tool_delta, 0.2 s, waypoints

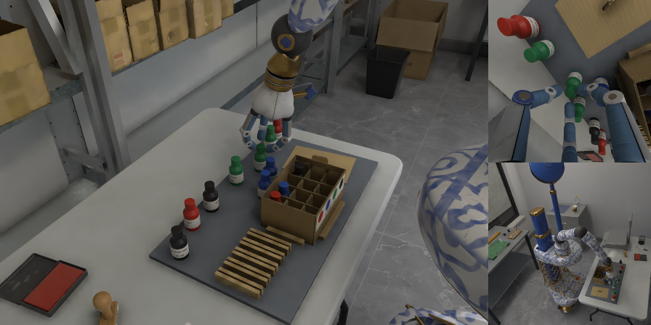R 25 497 764, -21 97 12, -3 12 -99, 27, tips 0 -22 146, 19 11 147, -19 11 147. Base. Camera 1147, -1 59 81, 100 3 0

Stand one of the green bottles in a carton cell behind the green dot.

R502501508500500500488t500503499i495497498m505497498 B500500500
